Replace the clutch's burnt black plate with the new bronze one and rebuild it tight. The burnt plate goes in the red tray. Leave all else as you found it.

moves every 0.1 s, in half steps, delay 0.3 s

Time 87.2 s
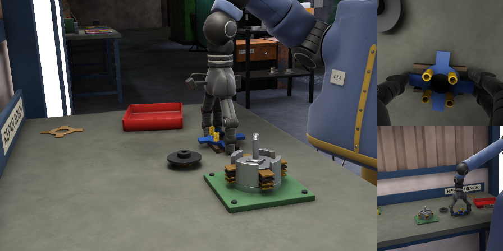C515 R518578512500600501476499597117t500430677i515569678m485569678e501447611

Ri500495501
Ri500494501m500498500
Rt500502500i500498501m500499500
Rt500506501i500497501m500496501
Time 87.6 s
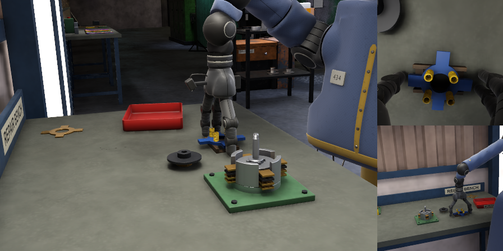C515 R518579512500600500477500597135t500422677i515580678m485581678e500447612

Rt500510502i500494502m500494502
Rt500511502i500492502m500493502
R502498501t500509501
R503488499m500496501
R503472499t500505500
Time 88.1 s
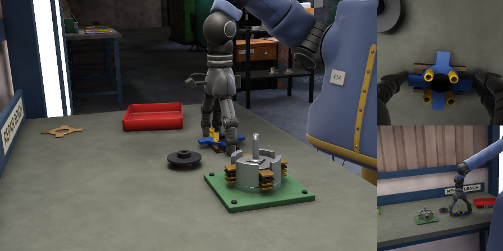C515 R518578512500600500477500597128t500426677i515576679m485577679e501447612

R503446499i500498500m500498500
R503422497t500487498i500505498m500503498e527464524
R506406485t500487498e538456513
R510398465e544456494
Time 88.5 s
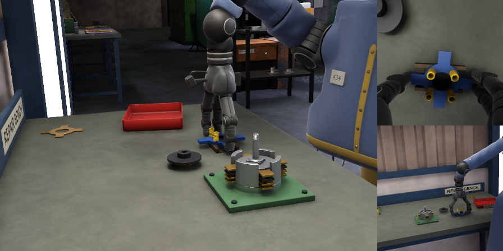C515 R518576512500600500477500597114t500434678i515570680m485572680e501446613

R512422451t500497499e535470473
R507462466
R503492488
hold
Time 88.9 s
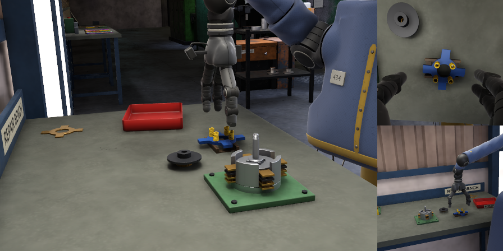C515 R520555507500600500476500597129t500423676i515575678m485575678e511436613

hold
hold
R503496497
R503488493
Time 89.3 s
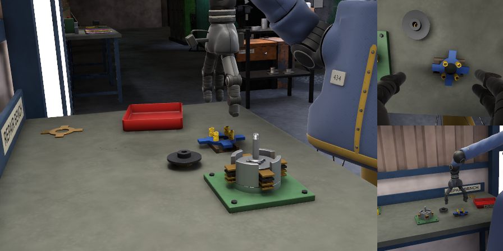C515 R520553504500600500477500597129t500423676i515575678m485575678e512435612

R506478485
R511474463
R515474437
R518480410
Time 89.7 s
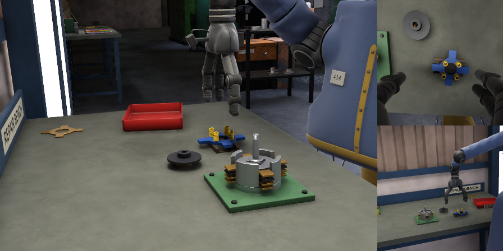C515 R520552504500600500477500597129t500423676i515575678m485575678e513435611

R519486395e531502404
R522492390
R523494391
R523496393
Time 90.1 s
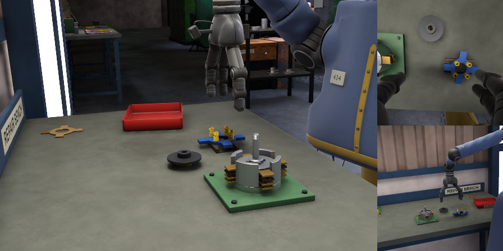C515 R523547489500600501476500597129t500423676i515575678m485575678e518434596

R521500392
R520504394
R520508398
R517514416
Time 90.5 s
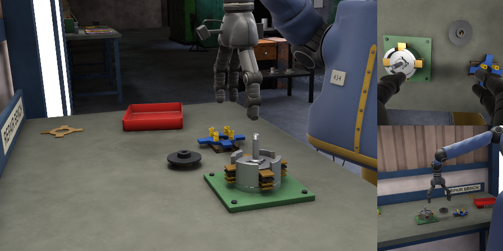C515 R526546469500600501477499597129t500423676i515575678m485575678e524436580

R514524441
R506542470
R501558492e481530483
R501572503
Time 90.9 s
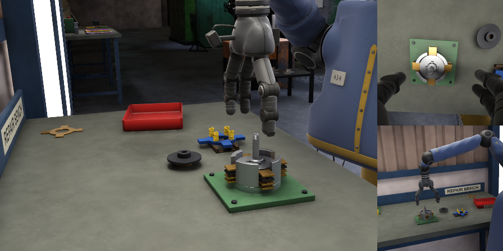C515 R530549448501600501476499597129t500423676i515575678m485575678e532441560

R503572503
R504556502
R502536501
R502516501
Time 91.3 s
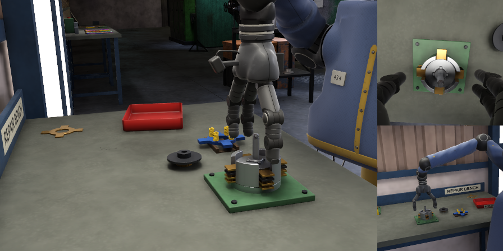C515 R531562445500600501476499597129t500423676i515575678m485575678e529449554

hold
hold
hold
hold
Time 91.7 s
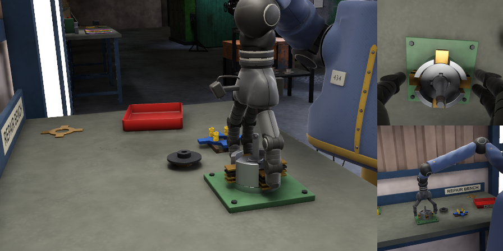C515 R530569444500600500476500597129t500423676i515575678m485575678e527452554

hold
hold
R501498503
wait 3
R504496500499502502500
R504494500
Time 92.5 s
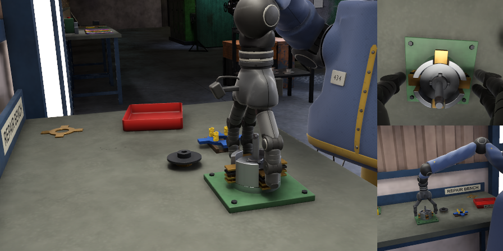C515 R530570445500600500476500597129t500423676i515575678m485575678e526452554

hold
hold
hold
Rt500510501i500492500m500492500
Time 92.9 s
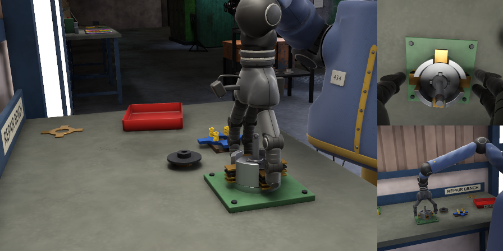C515 R531569445500600500477500597129t500423676i515575678m485575678e527451554

Rt500514501i500488500m500488500
Rt500512500i500488500m500488500
Rt500499500i500488500m500488500
Rt500496500i500499500m500499500
Rt500502501i500499500m500498500
Rt500508502i500498501m500497501
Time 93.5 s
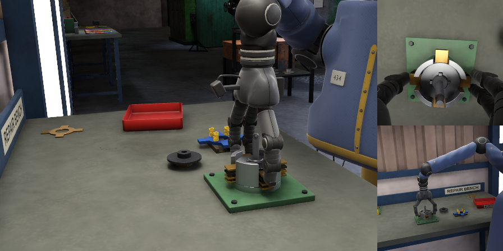C515 R531569445500600500477500597112t500432677i515566678m485566678e527451554

Rt500507501i500495501m500494501
Rt500510500i500490500m500490500
Rt500509500i500489500m500489500
R502496501i500490500
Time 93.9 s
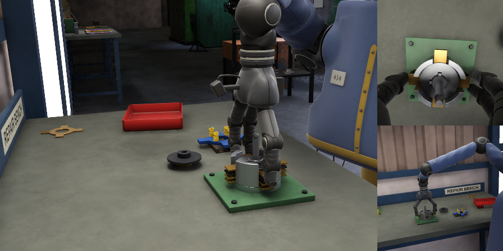C515 R531569445500600500477500597112t500431678i515565678m485565678e526451554

R503492499
R503488499m500491501
R504484500
R504484500
R503484499
R503488499
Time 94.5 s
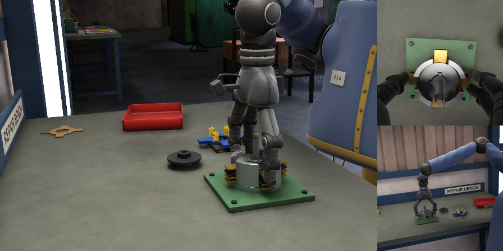C515 R530568445499600500477500597110t500431677i515563678m485564678e527451554

hold
hold
R503484499
R503470499
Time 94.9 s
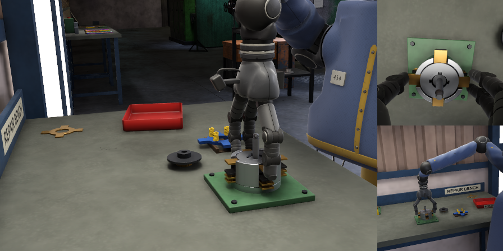C515 R531566445499600500477500597110t500431677i515563678m485564678e527450555

R503448499
R502436501
R503430503
R501436507500502500500
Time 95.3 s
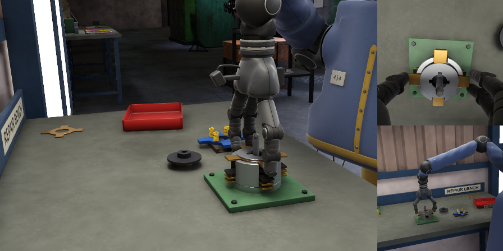C515 R531564445500600500477500597110t500431677i515563678m485564678e528449555

R498452527500510500500
R493468553500518500500
R487480583501528498500
R484486602501536498500
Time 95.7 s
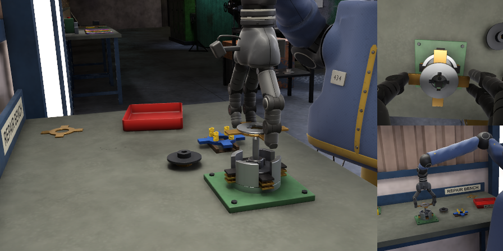C515 R531551445499600500478500597110t500430677i515563678m485563678e533443558

R484492612500538500500e441492597
R484494612500538500500e446494599
R487496611501538498500e449500598
R485500611503540499500
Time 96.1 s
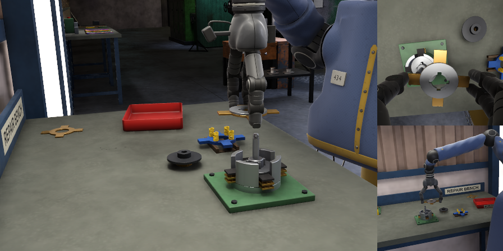C515 R527546463500600499500501600110t500430677i515563678m485563679e521439578

R485506611503540499500
R486512609503538499500
R485526604503536499500e456522590
R486542596503534499500e458528580
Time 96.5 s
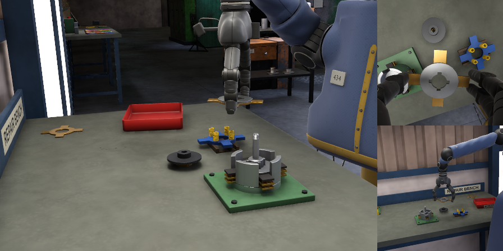C515 R523547487499600499528501596110t500430677i515563678m485563679e510440600

R492558572503526499500e458536554
R494564545502516501500e463538528
R499554519e472532506
R502538505e482522497
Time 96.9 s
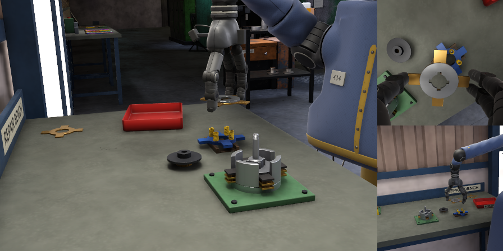C515 R520552506500600499550501587110t500430677i515563678m485563679e504443615

R504516500500500500500e491512496
Re496506500
hold
hold
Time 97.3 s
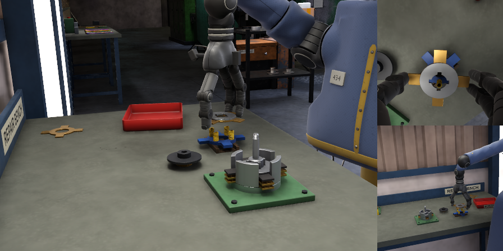C515 R519565513500600500556500583110t500430677i515563678m485563679e498450617

hold
hold
R503496497
hold
hold
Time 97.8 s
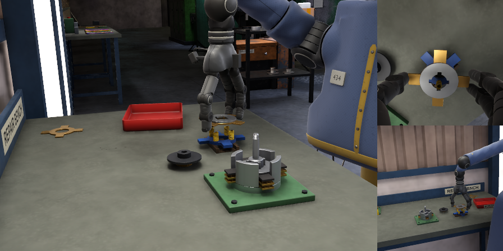C515 R519565513500600500556501583110t500430677i515563678m485563679e498450618

hold
R504502502
R502510505
R502516505
R502516501
